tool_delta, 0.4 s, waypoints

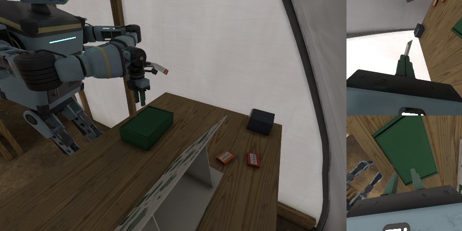R -152 367 661, 0 100 1, 73 1 -68, 35. L -129 247 855, 98 14 -14, -14 99 1, 0. Base. Camera 544, 1 56 83, 100 -1 0

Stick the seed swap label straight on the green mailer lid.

R503557499500500552500 L536601520503525504499 B500500500
